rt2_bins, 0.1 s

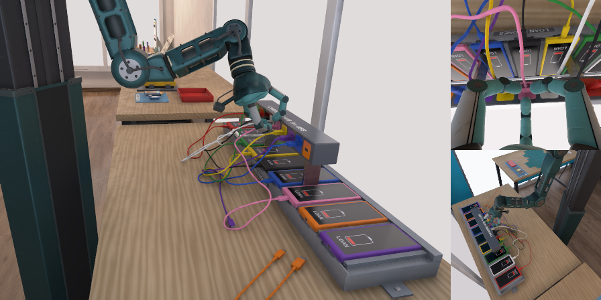R 494 139 154, 46 29 -84, -4 95 31, 18, tips 0 -17 136, 15 8 136, -16 9 133. Base. Camera 631 -717 412, -27 89 -36, 95 30 4

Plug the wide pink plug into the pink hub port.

0 125 126 132 128 124 128 220 128 128 128 128 128 128 133 125 125 128 128 128
